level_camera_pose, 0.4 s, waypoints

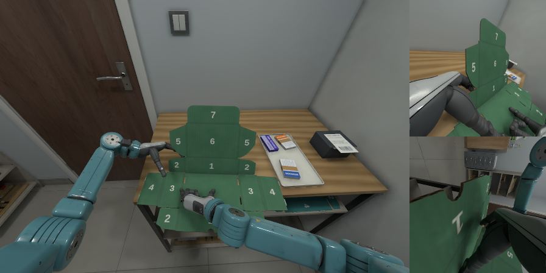R -28 541 292, 3 57 82, -100 -1 4, 73, tips 12 -13 122, 15 106 123, 6 43 75. L -117 472 369, 73 50 -47, -48 -11 -87, 96, tips 15 12 123, 20 -108 123, 4 -106 125. Base. Head -2 42. Camera 550, 0 67 74, 100 0 0
R493635323503557582400499504073t500500500i500500500m500500500 L471618342573550453452489413096t500500500i500500500m500500500 B500500500 E500500

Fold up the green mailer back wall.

R494639323504559581400500505058t517503501i508494503 L469619339552563443432491427096i502503502m499500500
